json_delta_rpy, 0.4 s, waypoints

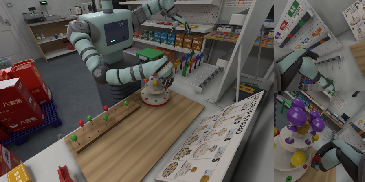R 495 -8 142, -16 1 -99, 1 100 0, 19, tips 12 21 104, 17 52 106, 3 53 105. L 420 202 357, 0 0 -100, -87 -50 0, 81, tips 13 10 103, 18 -89 104, 3 -90 105. Base. Camera 838 -525 577, -60 52 -61, 69 72 -7

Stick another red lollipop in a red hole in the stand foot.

{"right": {"position": {"x": -3.4, "y": 1.6, "z": -12.0}, "rotation": {"roll": 0.5, "pitch": -0.1, "yaw": 0.0}, "grip": 0.05, "thumb": {"thumb_x": 1.1, "thumb_y": 12.3, "thumb_z": -2.9}, "index": {"index_x": -0.6, "index_y": -9.3, "index_z": -3.0}, "middle": {"middle_x": 0.2, "middle_y": -2.9, "middle_z": -1.0}}, "left": {"position": {"x": -0.1, "y": 0.1, "z": 0.0}}}
